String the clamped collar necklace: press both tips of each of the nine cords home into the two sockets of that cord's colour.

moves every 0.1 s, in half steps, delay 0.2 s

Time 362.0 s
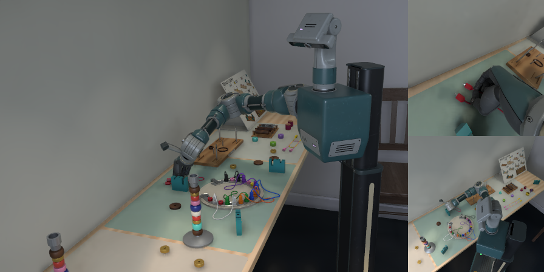C518 R460675635469595496487500599000t518539606i519550608m507544571r490541563l479539557e523607677

Rm500500497r500500497l500500498
Rm500500497r500501497l500500498
R501494498m500500497l500500498
R501486498m500500497r500501497l500501498
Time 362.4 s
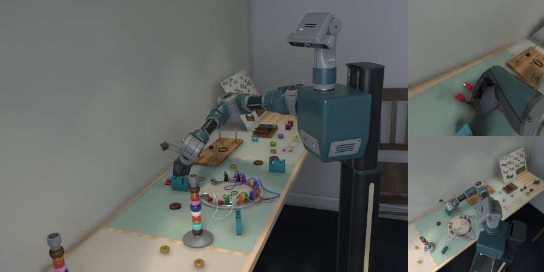C518 R460675635469595496487500599000t518539606i519550608m507544568r490541560l479540554e523607677

R501472498500496500500m500500497l500501498
R503462499501494498500t503520486i505480484m500500497r500501498l500501498e504478509
R504452498500490496500t502517489i504483487m500500497r500501498l500501498
R504442498501484494500t501512493i503487491m500501498
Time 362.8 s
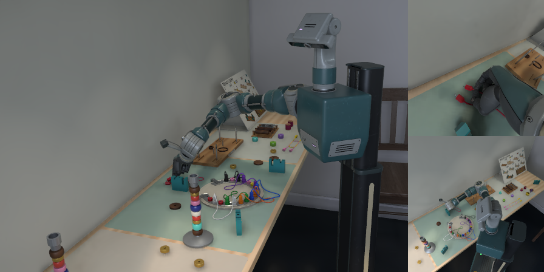C518 R460671635470595495485500599000t518539606i519550608m507544564r490542557l478541552e523607677

R502432497502478492500r499501499l500501499
R503422495502474492500
R503412495503470490500m500500501
R503402495505466487500l500500501e513460514
